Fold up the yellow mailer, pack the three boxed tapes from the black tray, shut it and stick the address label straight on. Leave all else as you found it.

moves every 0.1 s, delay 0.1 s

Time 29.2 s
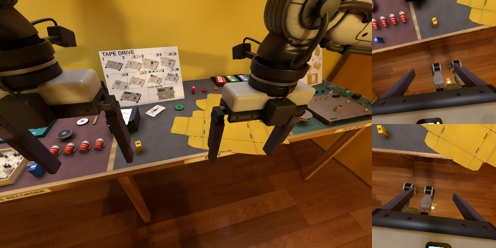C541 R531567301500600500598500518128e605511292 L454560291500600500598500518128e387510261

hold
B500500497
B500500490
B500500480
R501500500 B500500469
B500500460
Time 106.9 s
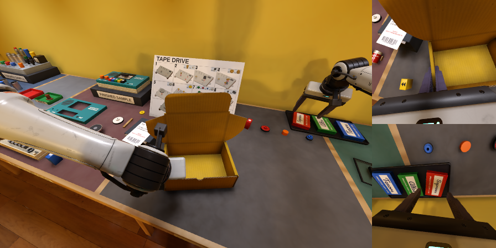C541 R642599387524590537416500554086e617536288 L482607316498586551600500505009e417514284

R497515496500501500500
R499513499
R501511502
R502509504500500500497
R503508504
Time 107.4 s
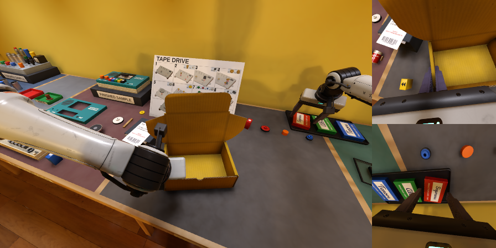C541 R642606386524590537416500555080e618538286 L482607316498586551600500505009e417514284

R503507504
R501504503
hold
hold
R500501500499500500497
hold
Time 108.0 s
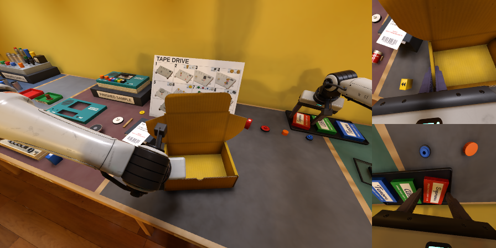C541 R642608387524590537416500555080e616540289 L482607316498586551600500505009e417514284

R500501501500500500500
hold
hold
R500500500500500500497
hold
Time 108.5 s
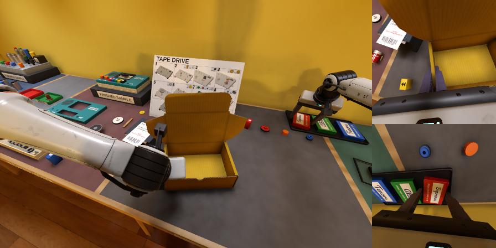C541 R642608387524590537416500555074e616540289 L482607316498586551600500505009e417514284

R500500501500500500497
hold
R500501501500500500497
R500501500
R500501500500500500497
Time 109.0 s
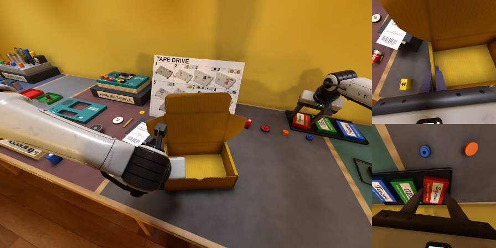C541 R642608388524590537416500554070e616540289 L482607316498586551600500505009e417514284

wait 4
R500499500
R500495500
R498485498
R493474493
R493475491
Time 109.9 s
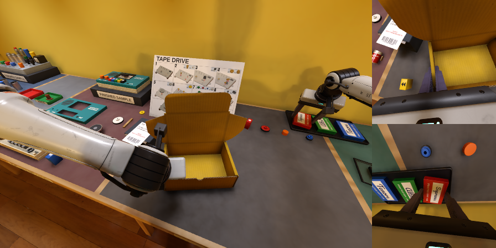C541 R642605387524590537416500555069e617539287 L482607316498586551600500505009e417514284

R497488495
hold
hold
hold
hold
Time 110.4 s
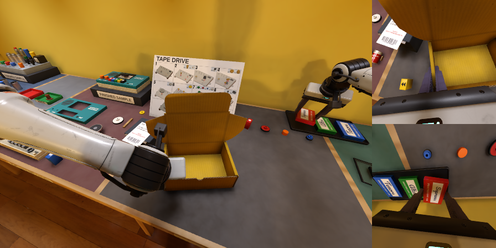C541 R640599384524590537416500555069e620536284 L482607316498586551600500505009e417514284

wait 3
R485496487500488500500
R469491472501476499500
R463487463501470499500
R458487460501467500500
R456486457501465500500
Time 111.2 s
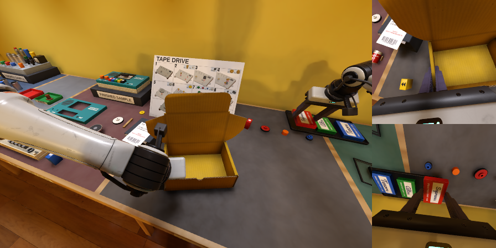C541 R627594372510589545402501521069e632536265 L482607316498586551600500505009e417514284

R455486455500464500500
R454487456500464500500
R453490458500464500500
R452493460500464499500e504504479
R452495463500464499500e502504487
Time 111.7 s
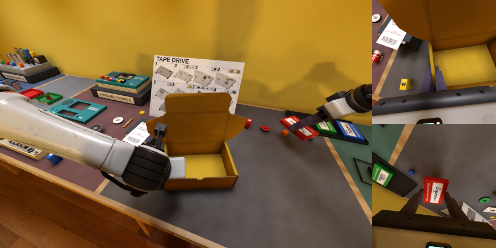C541 R605588350484588545408503462069e637537248 L482607316498586551600500505009e417514284

R451497465500464499500e501502494
R451498465501464499500e500500499
R452498465501464498500e500500504
R452498465500464498500
R450498466500465499500
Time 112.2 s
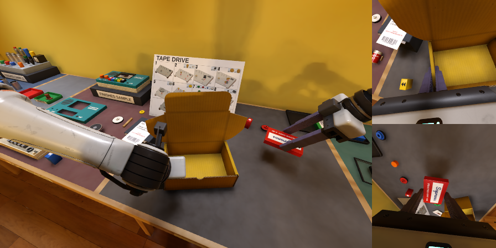C541 R579585330463589528452507412069e637537245 L482606316498586551600500505009e417513284

R449499466501466499500
R445499473501473499500
R439499486500485499500e488491542
R436499496499494500500e481487550
R435500500e476488553
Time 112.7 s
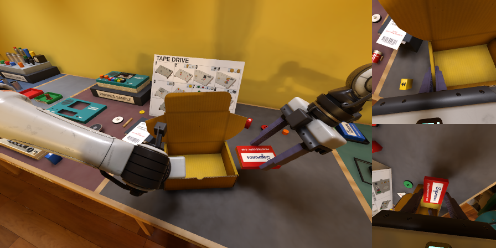C541 R549585314456590507503509400069e634536260 L482607316498586551600500505009e417514284

R435501503e469488554
R435503504
R446515507
R466535511
R484541511
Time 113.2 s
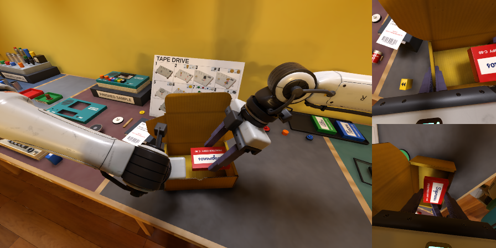C541 R513591316457590505505508400069e613532291 L483607316498586551600500505009e418514284

R495532507
R499523504
R500519503
R500515503
R500511502498500500500
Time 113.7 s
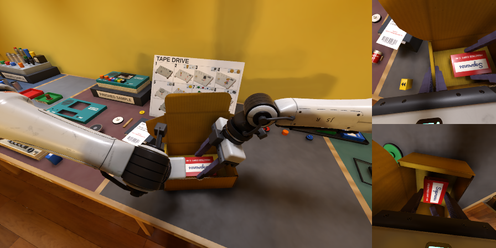C541 R510605318456590505505508400069e612537293 L482607316498586551600500505009e417514284

R501507501497500500508e498499502
hold
hold
hold
hold
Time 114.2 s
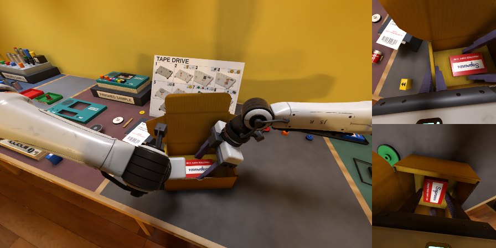C541 R510608319456590503505506400077e611537294 L482607316498586551600500505009e417514284

hold
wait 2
R500490500501500500500
R501477499503500500500
R504458495
R511447491
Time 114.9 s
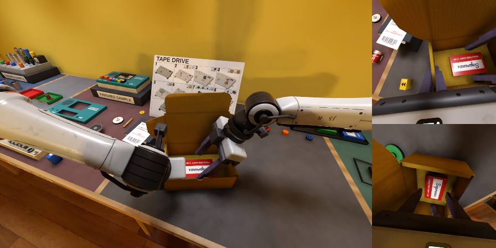C541 R511598317456589506504509400077e613534292 L482607316498586551600500505009e417514284

R533460490500500501500
R554481492500499503500
R564493496499499504500
R566499498499500504503
R567501501499501504500
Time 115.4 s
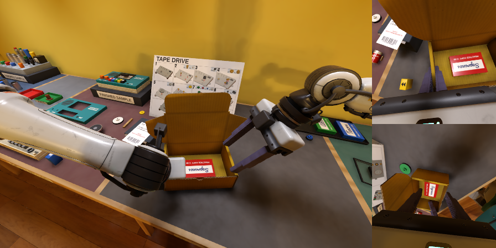C541 R535586314451587506504509401077e628534272 L482607316498586551600500505009e417514284

R568501505499504504500
R566502513499512503500
R565503523498522502500e506507463
R564504530498529502500e503508471 Le499504501
R564504534498533502500
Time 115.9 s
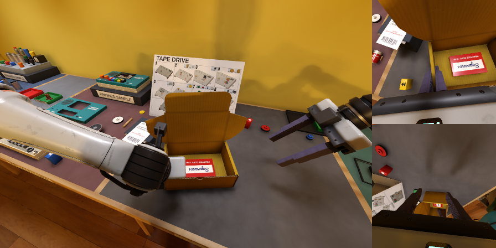C541 R575586323449583520473507404080e638538240 L482607316498586551600500505009e417514284

R564504535498534501500
R565505535498534501500
R566504535499535501500
R566505535499535501500
R564507538499534500500e499500512
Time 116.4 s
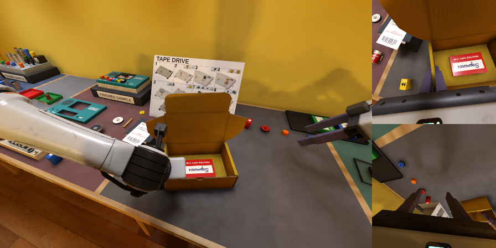C541 R610588342467583546420502440080e638538237 L482607316498586551600500505009e417514284

R561510541499533500500e498500522
R559512543499532500500
R559513543499532499500
R559513543499532499500
R557512542499531499500
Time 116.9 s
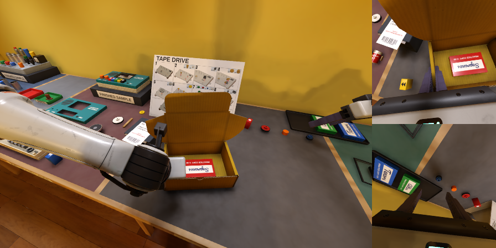C541 R643594365497584554400499495080e635537254 L482607316498586551600500505009e417514284

R551511537499527499500
R542510530500523499500e482498542 Le500503501
R530507521500517499500
R519503514500510499500
R509504506500505499500
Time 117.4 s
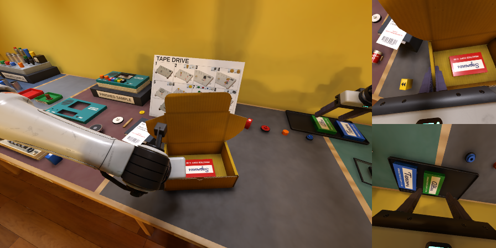C541 R662598379516585550405499532080e627537275 L482607316498586551600500505009e417514284

hold
R501500501
hold
hold
R499508497
R498514493
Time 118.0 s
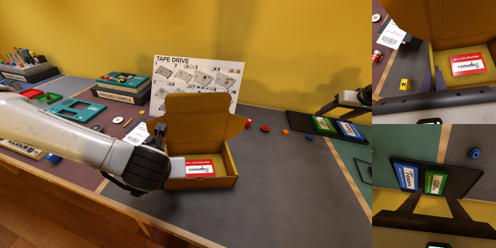C541 R663598380517585550406500533080e627537275 L482607316498586551600500505009e417514284

R500515494
R500513498
R500511502
R501509504
R501508506
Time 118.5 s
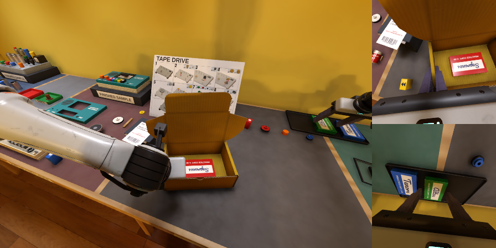C541 R663606378517585550406500533080e627539274 L482607316498586551600500505009e417514284

R501508505
R501505503
hold
hold
R500500500500501499497
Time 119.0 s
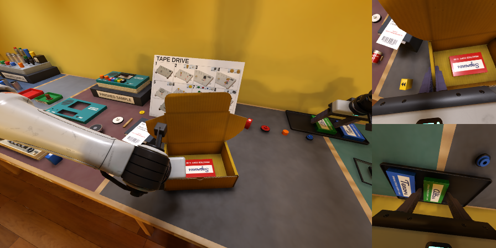C541 R663608380517585550406500533080e626540276 L482607316498586551600500505009e417514284

hold
R500501501500500500500
hold
R500500501500500500497
R500500500
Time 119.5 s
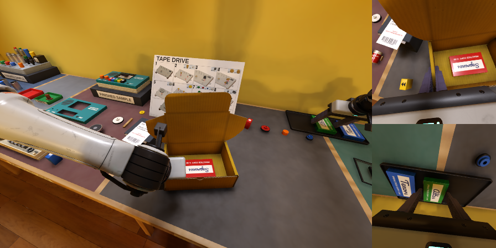C541 R663608380518585550406500533077e626540276 L482607316498586551600500505009e417514284

R500500500500500500497
hold
R500501501500500500497
hold
R499501500500500500497
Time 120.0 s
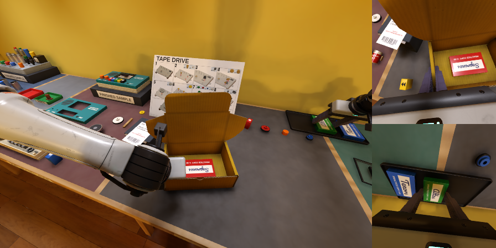C541 R663608380518585550406500534070e626540276 L482607316498586551600500505009e417514284

hold
hold
hold
R500500501
R500497501
R500491500
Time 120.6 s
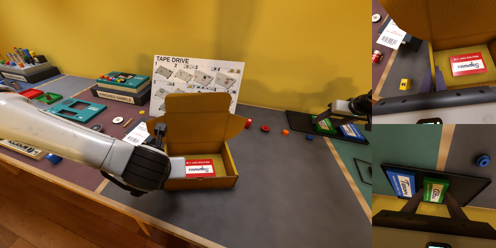C541 R663607380518585550406500533069e626540276 L482607316498586551600500505009e417514284

R498480494
R496472488
R497480491
hold
hold
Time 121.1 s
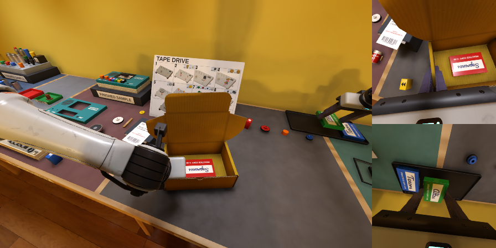C541 R662598376518584550406500534069e630537270 L482607316498586551600500505009e417514284

hold
R477495486500487500500
R455489471501475500500
R448486464501471500500
R445488464501470500500
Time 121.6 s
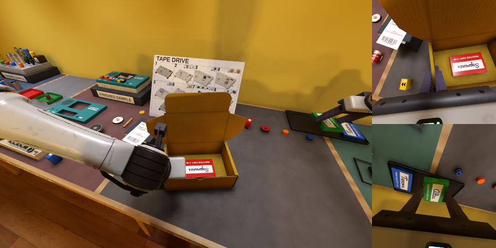C541 R647594366503584554400501505069e635537255 L482607316498586551600500505009e417514284

R443487464501469500500
R443488462500469500500
R443489463500469500500e502505474
R442490464500468500500e501507480 Le502499500
R441492466501467500500
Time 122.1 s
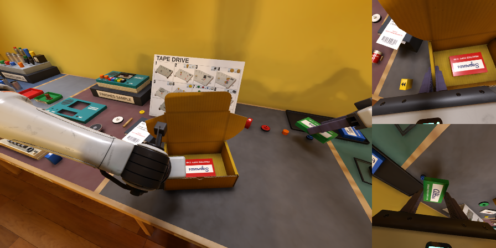C541 R619587347477583551411503454069e638537239 L482606316498586551600500505009e417514284

R439496468501467500500
R438499468500468499500
R439498468500468498500
R439498468501467499500
R439498468501467499500
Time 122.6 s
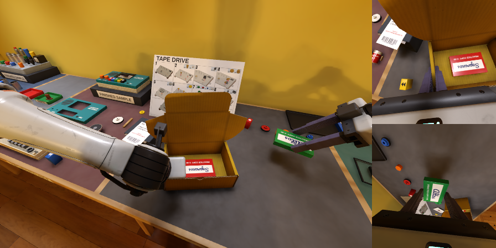C541 R583586327452583528460507409069e638538238 L482607316498586551600500505009e417513284

R439499469500468499500
R440499471500470499500
R439499480500479499500
R437499490500489500500
R436500497e487493545 Le500503501
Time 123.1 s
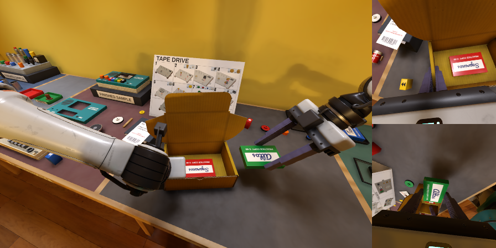C541 R549585314447585505503509400069e635536256 L482607316498586551600500505009e417513284

R437500500500499501500e482490548
R437499502
R438502503
R448515508
R463529512
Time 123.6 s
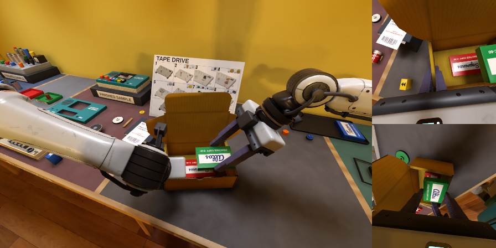C541 R516588315447585505505508400069e621532283 L482607316498586551600500505009e418514284

R480530510
R494523507
R500519505e499503501
R501518504
R501513503499500500500
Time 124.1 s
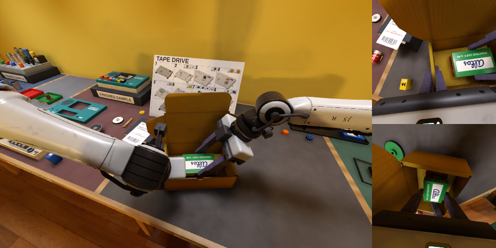C541 R510601318446584505505509400069e616536289 L482607316498586551600500505009e417514284

R500509501497500500508
R500506500497500500500
hold
hold
hold
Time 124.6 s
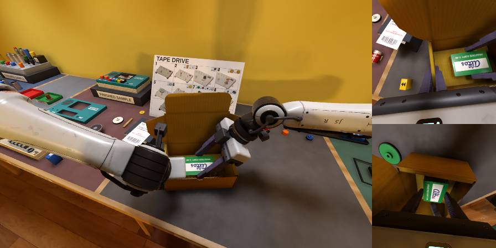C541 R510604318446584502505505400076e616537289 L482607316498586551600500505009e417514284

hold
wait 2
R500489500502500500500
R502477499503500500500
R512463493502501500500
R525456487501500501500
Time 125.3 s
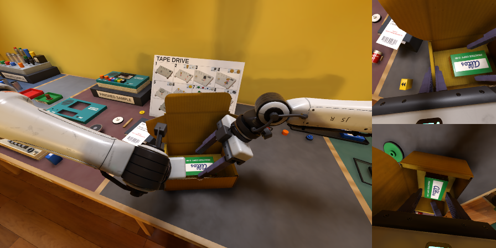C541 R511599318446584504505508400077e617535288 L482607316498586551600500505009e417514284

R545469489500499503500
R561488495499499505503
R569498499499499506500
R570500501499500506500
R569501504499504506500
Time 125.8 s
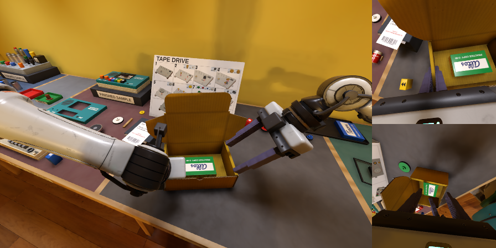C541 R537585314441580505504509401077e633536261 L482607316498586551600500505009e417514284

R569502508499509505503e507506451
R570503516499518503500e503507457
R570503524499527502500e500506463
R571504527498531501500e500503469
R571504528498533501500e498503476
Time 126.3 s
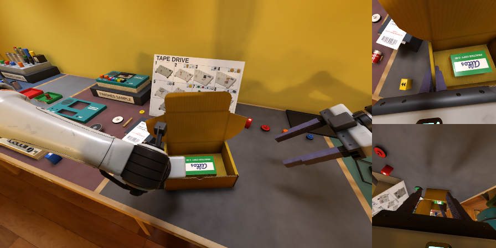C541 R579585322438574525471507405080e638539231 L482607316498586551600500505009e417514284

R571505527498533501500
R572504527499533501500
R573505527499533501500
R574505528499533501500e500499500
R572507531498533501500e501500509
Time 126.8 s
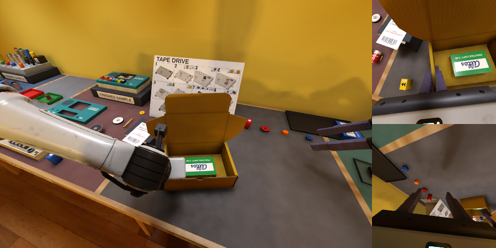C541 R614588335457574552425503434080e637539225 L482607316498586551600500505009e417514284

R570509534498532500500
R569512535499532500500
R569513535499532499500
R569513535499532499500
R567512534499531499500
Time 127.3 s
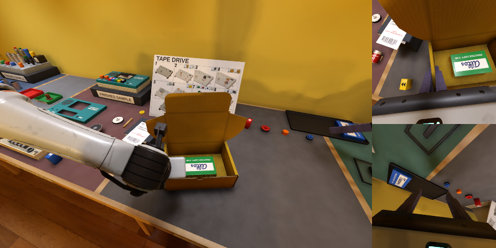C541 R656593355496576565400499494080e637537242 L482607316498586551600500505009e417514284

R561511530499528499500
R551510526499525499500
R537508518500518499500
R522505511500511498500
R511502505
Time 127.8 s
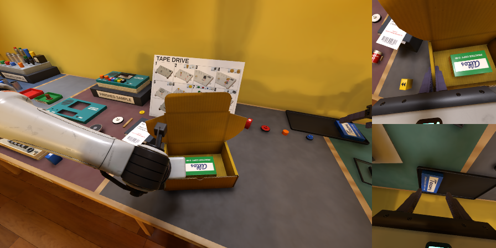C541 R682597368521577561406499534080e634539260 L482607316498586551600500505009e417514283

R504501502500502499500
R501501501
hold
R500502500
R500508497
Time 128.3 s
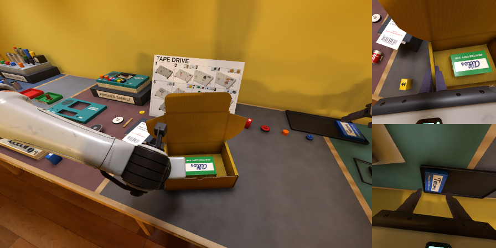C541 R684598369525576559408500539080e633539263 L482607316498586551600500505009e417514284

R500513494500501500500
R500514495
R501513498
R501511502
R501509504
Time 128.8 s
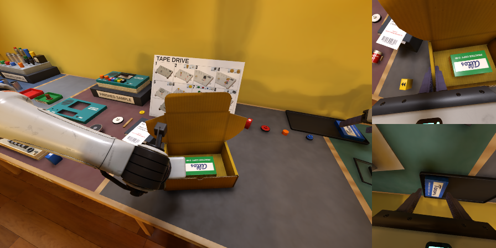C541 R685604367526576559408500540080e633540262 L482607316498586551600500505009e417514284

R502508505
R502507505
R501505503
hold
hold
